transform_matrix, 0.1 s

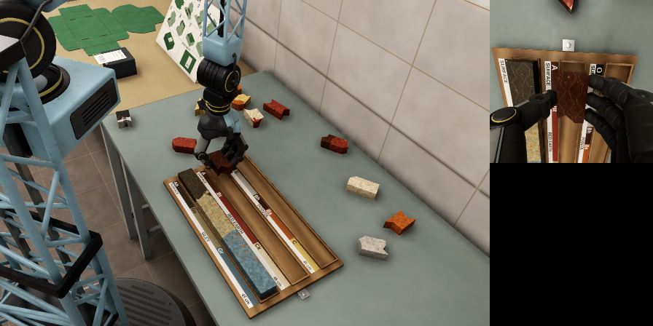R 388 -252 84, 0 0 -100, 77 -63 0, 39, tips 0 -32 175, 30 31 178, 0 31 178, -30 31 178. Base. Camera -418 -575 889, 70 21 -69, 33 -94 4
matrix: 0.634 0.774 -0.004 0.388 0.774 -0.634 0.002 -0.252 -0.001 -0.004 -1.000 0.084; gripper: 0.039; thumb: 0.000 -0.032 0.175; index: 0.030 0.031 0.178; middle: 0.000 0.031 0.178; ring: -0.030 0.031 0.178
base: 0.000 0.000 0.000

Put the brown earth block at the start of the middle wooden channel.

matrix: 0.635 0.773 -0.004 0.389 0.773 -0.635 0.002 -0.251 -0.001 -0.004 -1.000 0.080; gripper: 0.024; thumb: 0.000 -0.021 0.172; index: 0.030 0.025 0.177; middle: 0.000 0.024 0.177; ring: -0.030 0.025 0.176
